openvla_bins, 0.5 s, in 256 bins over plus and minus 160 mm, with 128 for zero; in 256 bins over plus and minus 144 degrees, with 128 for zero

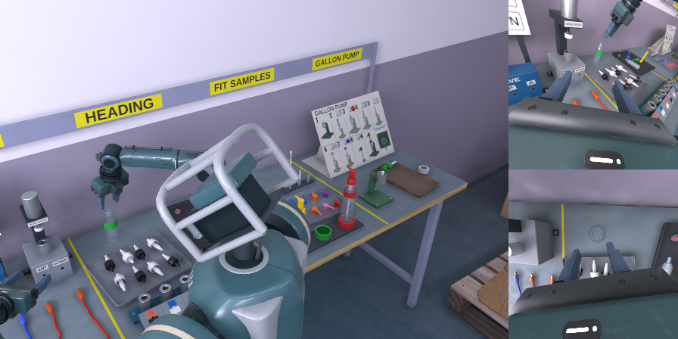R -483 107 1517, -27 71 66, 63 -39 67, 48. L -584 285 1198, 11 -29 95, 99 6 -9, 76. Base. Camera 1052, 0 -86 -51

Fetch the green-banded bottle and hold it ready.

124 123 146 128 129 129 111 128 128 128 128 128 128 175 128 128 128
